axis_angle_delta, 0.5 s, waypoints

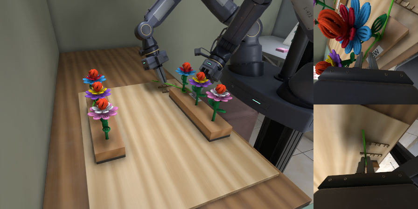R 457 -213 64, -28 33 -90, -92 -36 16, 5. L 391 -44 78, 66 20 -73, -59 -47 -66, 17. Base. Camera 780 517 432, -32 -79 -53, -93 36 2

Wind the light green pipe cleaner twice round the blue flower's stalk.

right position: -1.2 -0.4 0.0; rotation: 0.02 0.45 -0.89 5.7; gripper: 0.0
left position: -2.6 3.3 1.0; rotation: -0.33 0.53 0.78 11.2; gripper: 3.0
base: 0.0 0.0 0.0
